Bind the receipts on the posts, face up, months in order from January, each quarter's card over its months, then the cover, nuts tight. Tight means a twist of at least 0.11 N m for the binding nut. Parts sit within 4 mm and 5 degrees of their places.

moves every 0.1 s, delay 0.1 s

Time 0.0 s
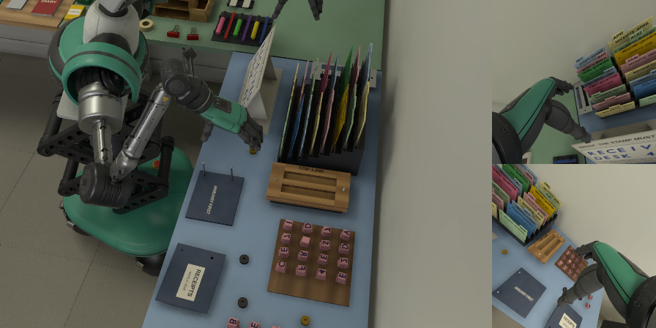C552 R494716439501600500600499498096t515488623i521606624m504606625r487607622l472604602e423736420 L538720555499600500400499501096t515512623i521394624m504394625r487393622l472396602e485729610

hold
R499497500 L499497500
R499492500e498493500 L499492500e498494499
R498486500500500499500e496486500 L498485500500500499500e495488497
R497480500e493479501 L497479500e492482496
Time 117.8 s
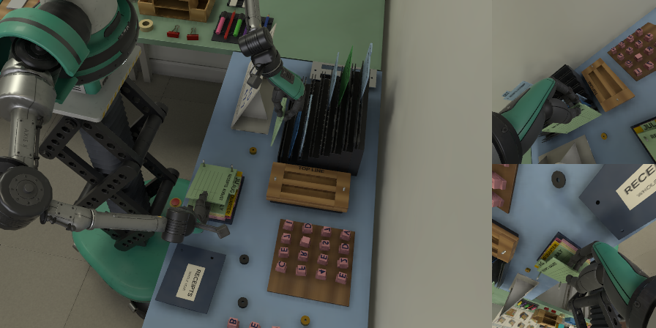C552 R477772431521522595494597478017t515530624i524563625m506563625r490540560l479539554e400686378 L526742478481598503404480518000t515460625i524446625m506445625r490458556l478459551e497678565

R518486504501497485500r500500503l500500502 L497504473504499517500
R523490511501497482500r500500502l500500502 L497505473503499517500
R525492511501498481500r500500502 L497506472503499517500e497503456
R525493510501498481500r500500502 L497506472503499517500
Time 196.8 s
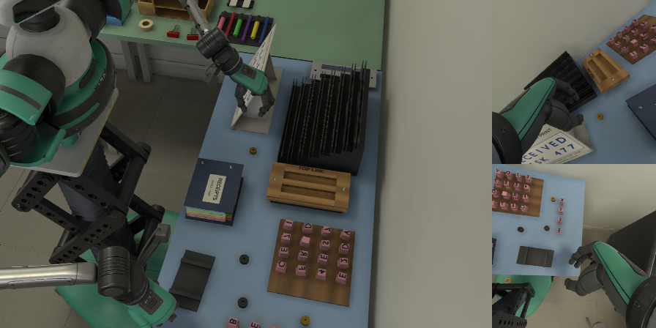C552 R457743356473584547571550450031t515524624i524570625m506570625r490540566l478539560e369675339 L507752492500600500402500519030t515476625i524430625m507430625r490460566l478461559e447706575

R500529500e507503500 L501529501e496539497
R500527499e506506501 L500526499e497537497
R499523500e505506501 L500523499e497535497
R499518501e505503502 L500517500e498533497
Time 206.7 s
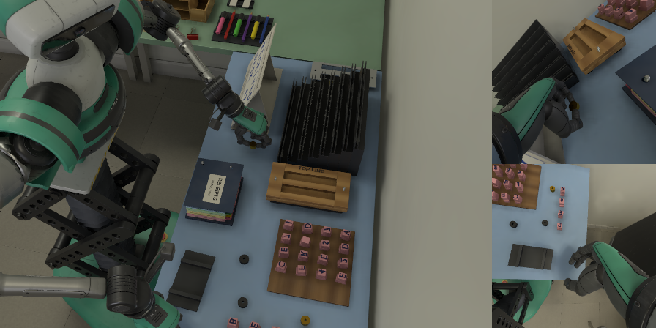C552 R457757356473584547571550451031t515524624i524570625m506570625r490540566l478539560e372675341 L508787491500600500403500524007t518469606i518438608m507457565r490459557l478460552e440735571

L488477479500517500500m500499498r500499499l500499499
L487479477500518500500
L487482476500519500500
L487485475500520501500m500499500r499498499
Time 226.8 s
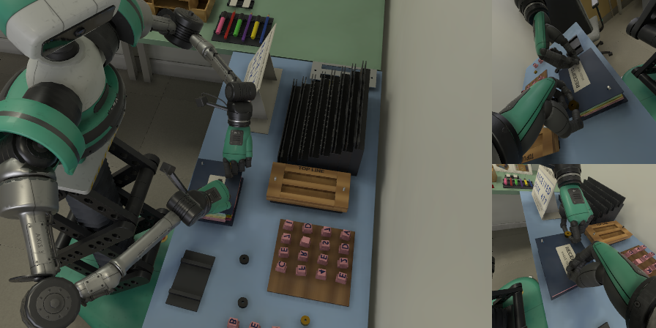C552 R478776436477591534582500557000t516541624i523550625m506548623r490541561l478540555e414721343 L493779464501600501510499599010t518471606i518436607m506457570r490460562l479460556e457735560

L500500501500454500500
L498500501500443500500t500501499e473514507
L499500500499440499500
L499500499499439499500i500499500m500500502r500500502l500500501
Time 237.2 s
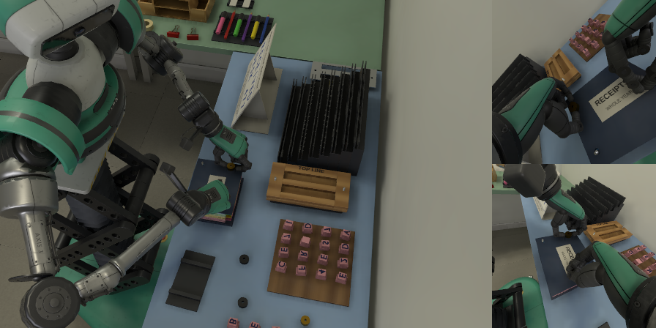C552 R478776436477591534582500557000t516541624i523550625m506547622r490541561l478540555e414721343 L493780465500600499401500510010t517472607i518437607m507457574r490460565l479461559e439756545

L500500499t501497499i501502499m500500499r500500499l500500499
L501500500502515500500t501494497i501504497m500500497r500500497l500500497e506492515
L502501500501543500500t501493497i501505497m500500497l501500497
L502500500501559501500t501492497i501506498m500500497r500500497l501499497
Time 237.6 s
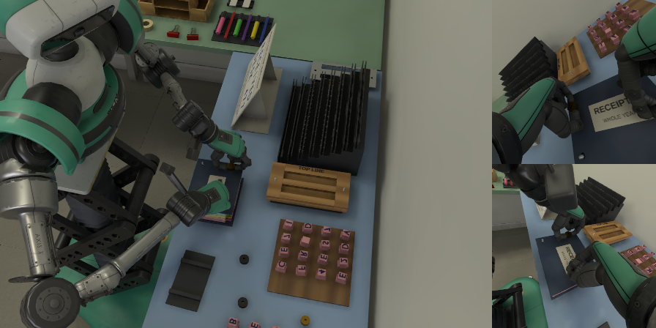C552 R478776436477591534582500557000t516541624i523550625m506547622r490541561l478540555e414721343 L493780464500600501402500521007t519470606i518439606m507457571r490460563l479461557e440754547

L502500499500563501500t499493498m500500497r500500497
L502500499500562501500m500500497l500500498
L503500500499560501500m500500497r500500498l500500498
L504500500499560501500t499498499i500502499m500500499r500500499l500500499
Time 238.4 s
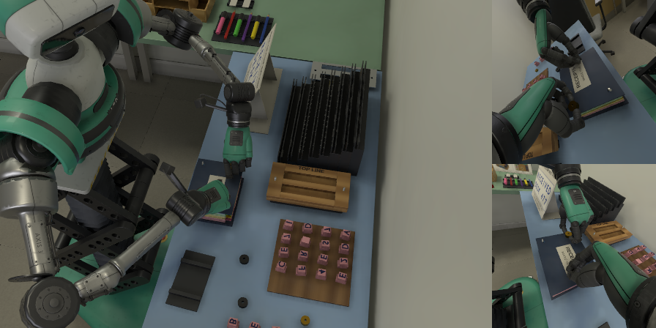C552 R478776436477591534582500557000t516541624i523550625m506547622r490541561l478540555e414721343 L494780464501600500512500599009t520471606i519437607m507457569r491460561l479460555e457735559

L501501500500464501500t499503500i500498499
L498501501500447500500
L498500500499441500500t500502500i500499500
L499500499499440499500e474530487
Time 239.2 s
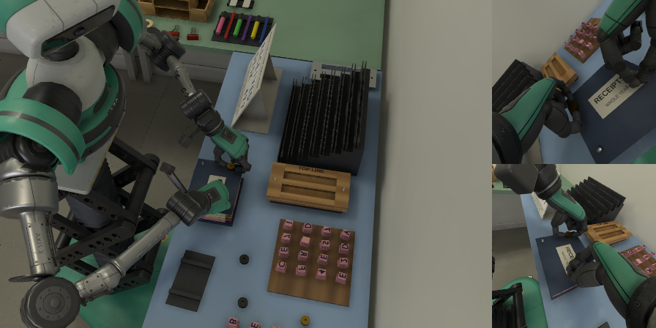C552 R478776436477591534582500557000t516541624i523550625m506547622r490541561l478540555e414721343 L493780465499600499402499518010t517472607i518438607m507457573r491460565l479461559e441754547

L499500499501471499500t500499499i500500499l500499500
L501501499502502500500t501496498i501503498m500500497r499500498l501499498e504498501
L502501500502533500500t501493496i501506496r500500497l501500497e509481534
L502500500501554500500t501495498i501505498m500500497r500500497l501500497
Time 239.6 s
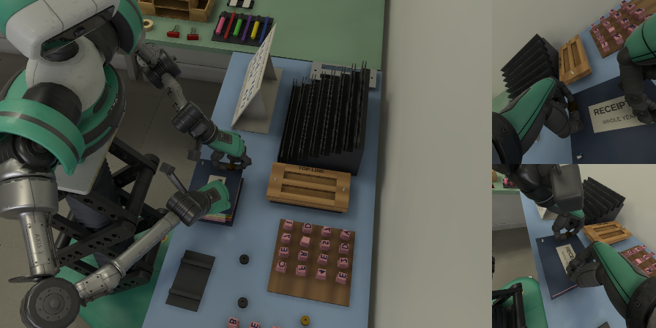C552 R478776436477591534582500557000t516541624i523550625m506547622r490541561l478540555e414721343 L493780464500600501401500513008t518471606i518438607m507457572r490460564l479461558e441754546

L502500500500562500500t499495498i501505498m500500497r500500497
R499507498 L502500499500562501500m500500497r500500497l500500498
L502500499500561501500m500500497r500500497l500500498
L503500499500560501500t499497499i501503499m500500499r500500499
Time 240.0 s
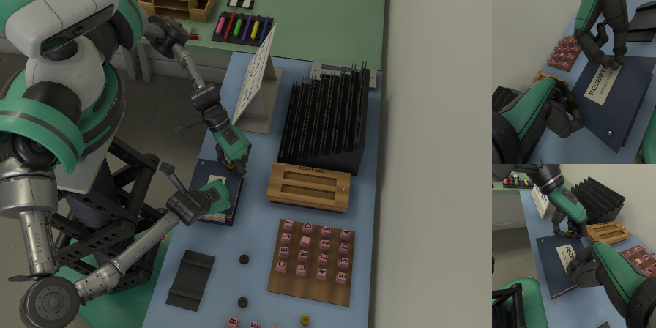C552 R478776436477591534582500557000t516541624i523550625m506547622r490541561l478540555e414721343 L493780464500600502446498584007t519470606i518439607m507457568r490460561l479461555e449740562

L504500499499560501500t499500500i500501500m500500501r500500501l500500501
L504500499498553501500t500502500i500498500m500500502
L503500498498532501500t499502500i499498500
L501500499499505501500t499503501i499498500r500500501
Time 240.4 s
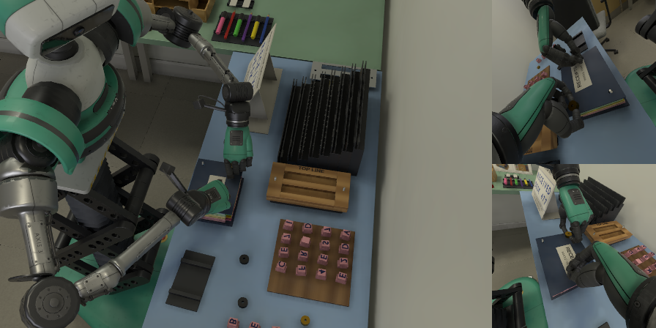C552 R478776436477591534582500557000t516541624i523550625m506547622r490541561l478540555e414721343 L494780464500600501511499599009t520471606i518437607m507457570r490460562l479461556e458734560

L500500500500474500500t499503500i499498500
L500500500500453500500i500498500e472515510
Rt501503499 L499500500499443500500t500502500
L499500500499440500500e469530491
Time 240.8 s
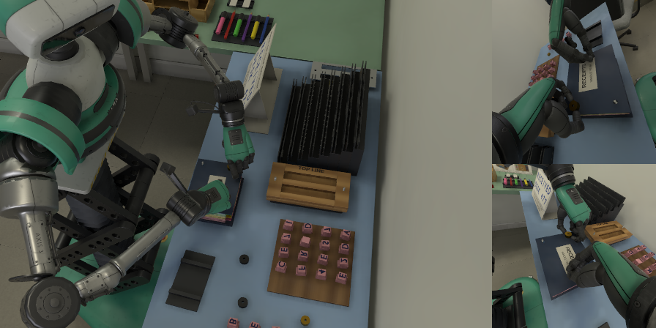C552 R478776436477591534582500557000t516541624i523550625m506547622r490541561l478540555e414721343 L494780464499600501459499591013t519474606i518435607m507457570r491460562l479461556e450739562

L500500500500439499500
L500500500500437499500t499498501i500502501m499500505r500500504l500500504
L499499500500436499500t499496501i500504501
L499499500500440499500
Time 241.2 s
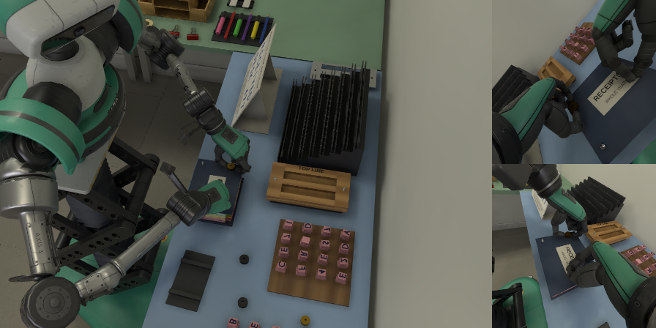C552 R478776436477591534582500557000t516541624i523550625m506547622r490541561l478540555e414721343 L493780465499600499404499527011t518473607i518437608m506457574r491460565l479461559e440753549

L499500499501461499500t500498499i500501499m500499500r499499500
L500500499t500496498i500503498m500500497r500500497l500500497
Lt500494497i501505497r500500497l501500497
L501500500501500500500m500500497r500500497
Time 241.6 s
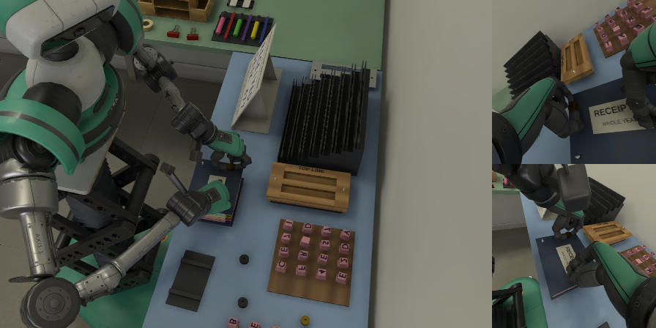C552 R478776436477591534582500557000t516541624i523550625m506547622r490541561l478540555e414721343 L493780465500600500400500493007t517470606i518439607m506457572r490460564l479461557e438758539

L501500500501504500500t501492497i501507498m500500497r500500497l501499498
L502500499501524500500m500500497r500500497l501500498
L503501499501547501500m500500497r500500497l500500498e511475547
L503501499500560501500t500492497i501507497m500500497r500500497l500500498
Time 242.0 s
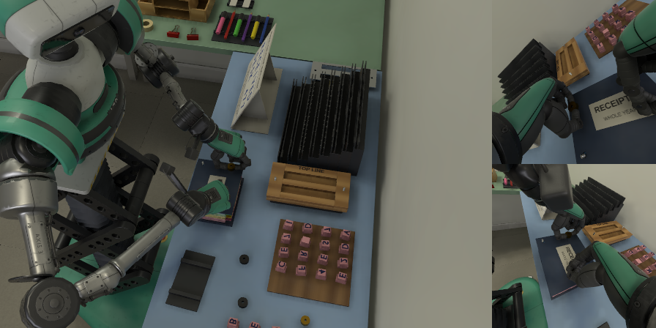C552 R478776436477591534582500557000t516541624i523550625m506547622r490541561l478540555e414721343 L493780464500600501403500525006t519469606i518439607m506457568r490460560l479460555e440754547

Rm500501502 L502501499500563501500t499493497m500500497l500500498
L502501498500562501500i501506497m500500497r500499498l500499498
Rt500504499 L502501499499561501500t499496498i501504498
L503501499499560501500t499499499i500502499m500500501r499500500l501500500
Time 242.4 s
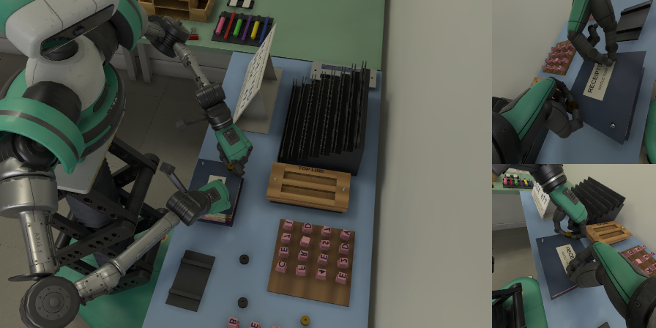C552 R478776436477591534582500557000t516541624i523550625m505547622r490541561l478540555e414721343 L493780464500600502457498590006t519469606i518439607m506457564r491459558l479459552e449739562

L503501499499558501500t500501500i500500501r500501501l500501501
L503500498499541501500t500502500i500499500
L502500498499517501500t499502500i500498500
L500501499500486501500t499503500i500498500
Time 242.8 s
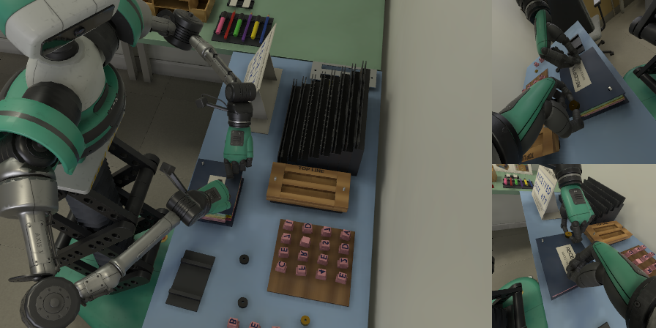C552 R478776436477591534582500557000t516541624i523550625m505546622r490541561l478540555e414721343 L494780464501600501512499599009t520471606i518437607m506457566r491460559l478460553e457735559

Rm501502503 L500501501500459501500t499504501i500497500e480506513
L499500501499445500500t499503500
L499500500499441499500t499503500i499498500
L499500499499440499500i499498500
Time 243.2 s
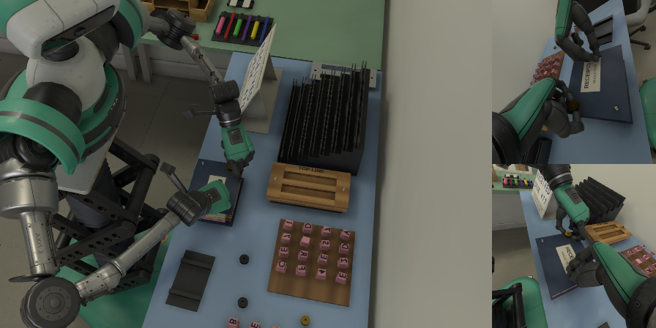C552 R478776436477591534582500557000t516541624i523550625m506546622r490541561l478540555e414721343 L494780464499600501447499585014t518475606i518435607m506457566r491460559l478460553e449740562

L500500499499438499500t499501501m500500503r500500502l500500502
L500500500500437499500t500496501i501504501m500500508r499499507l500501506
L499500501501436499500i500504501
L498500500501452500500t500495500i500504500
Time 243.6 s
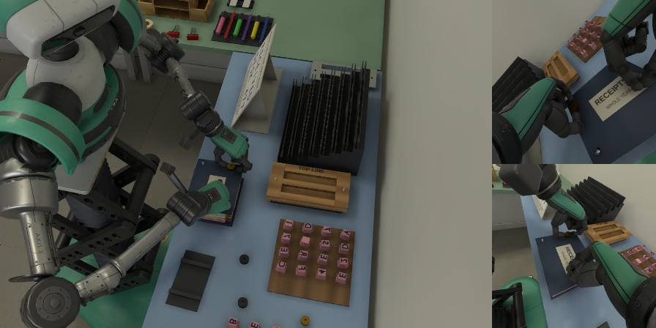C552 R478776436477591534582500557000t516541624i523550625m506546622r490541561l478540555e414721343 L494780465500600500401500513012t517474607i518437608m506457573r490460564l478461558e441755546

Rt501504498 L499500499501476500500t500499499i500500499r500500501
Rt501507498i499496499m500501502 L501500499501509500500t500497498i500503498m500500498r500500498l501499498
Rt501513495i499494498m499498500r500500499l500501499 L502501500501539500500t501494497i501505497m500500497r500500497
Rt501516494i498492497m499497499r500501497l501501498 L502501500501557500500m500500497r500500497l501499497e513467553
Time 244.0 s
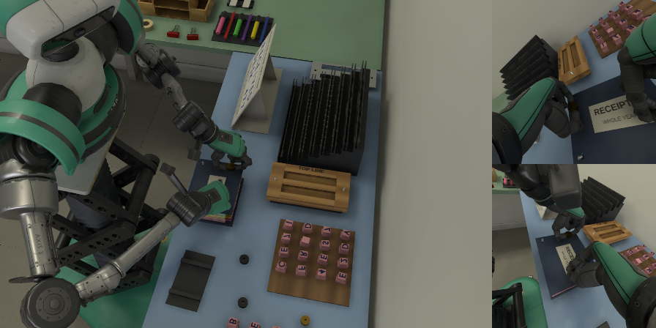C552 R478776436477591534582500557000t516542624i524550625m506546622r490541561l478540555e414721343 L493780464500600500401500517008t518471606i518439606m506457572r490460564l479461558e440755546

Rt500515494l501501498 L502500500501562500500t500492497i501506498m500500497r500500497
Rm500498500r500501497l500501498 L502500499500562501500t499493498m500500497r500500497l501500498
Rr499501498l500501498 L502500499500561501500i501507498m500500497r500500497l500500498
R499507498r499501498 L503500500499560501500t499497499i500504499m500500499r500500499l500500499
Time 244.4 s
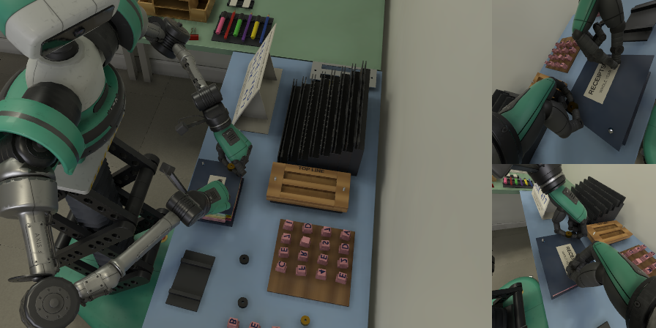C552 R478776436477591534582500557000t516543624i524550625m505545621r490542557l478542552e414721343 L493780464500600502449498586007t519470606i518438607m506457568r490460560l479460555e449740562

Rl500500499 L503500500499560501500t500500499i500500499m500500502r500500502l500500501
L504500499499550501500t500502499i500499499r500500502
L503500499498528501500t499503500i500499500
L502500499499498501500t498503501i500498500
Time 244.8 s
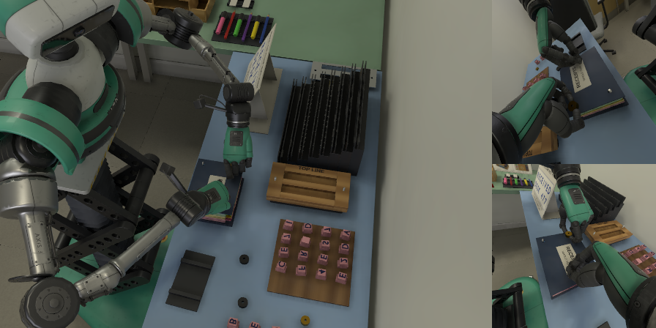C552 R478776436476591534582500557000t516543624i524550625m505545621r490543556l478542551e414721343 L494780464500600501512499599010t520472606i518437607m506457570r490460562l479460556e458735559

L500500500500469500500t499502500
L499500500500449500500e470515509
L499500501499440500500t500501500e464527499
L499500500499438499500
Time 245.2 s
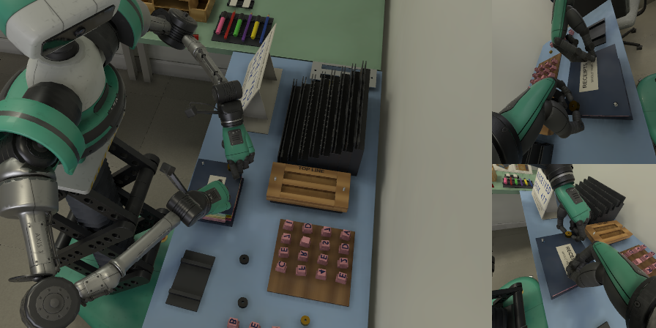C552 R478776436477591534582500557000t516543624i524550625m505545621r490543556l478542551e414721343 L494780464499600501454499589012t519473605i518435606m506457570r490460562l479460556e448740561

R499506499 L500500500500437499500
L500499500500437499500t499496501i500503501m500500505r500500504l500501504
R499507499 L500499500500436499500
L499499500501445499500t499497501i500503501
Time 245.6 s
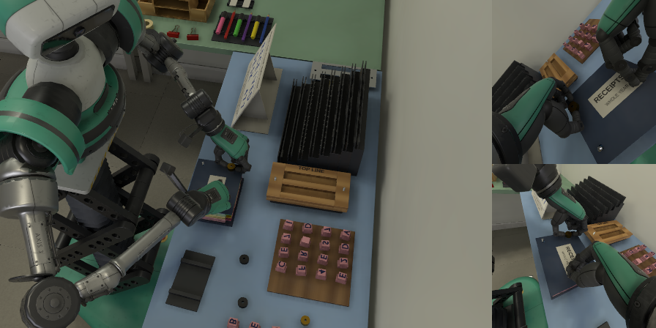C552 R478776436476591534582500557000t516543624i523550625m505545621r490543556l478542551e414721343 L493780465499600499402499520009t517472607i518437607m506457574r490460565l478461559e439755547

L499500499501468499500t500499499i500500499m500499500
L501500499501499499500t501496498i500503498m500500497r500500498l501499498
L502501499501531500500t501493497i501506497r500500497
L502500500501552500500i501505498m500500497r500500497l501499497e514472550
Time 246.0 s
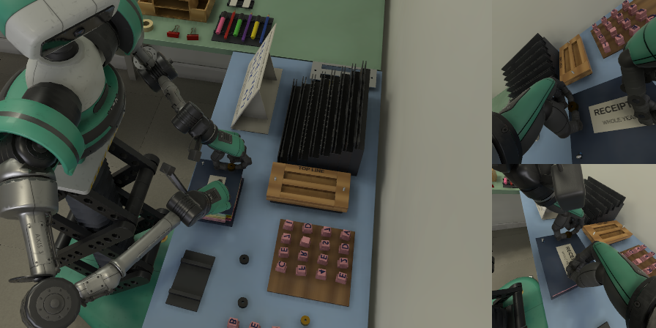C552 R478776436477591534582500557000t516543624i523550625m505545621r490543556l478542551e414721343 L493780464500600500401500511008t518471606i518438607m506457572r490460564l479461558e438757543

L502500499501562500500t500492497i501507498m500500497r500500497
R499506498 L502500499501563501500m500500497r500500497l500500498
L502500499500563501500m500500497r500500497l500500498
L503500499499563501500t500496498i501504498m500500499r500500499l500500499
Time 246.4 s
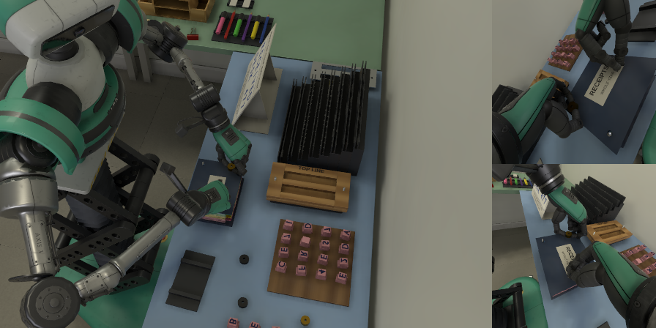C552 R478776436477591534582500557000t516543624i523550625m505545621r490543556l478542551e414721343 L493780464500600502445498583006t519469606i518439607m506457568r490460560l479460555e447742560

L503501499499561501500t499500500i500501500m500500501r500500501l500500501
R499507498 L503500499499553501500t499501500i500499500m500500502
L503500499499532501500t499502500i500499500
L502500499499506501500t499503500i500498500r500500501
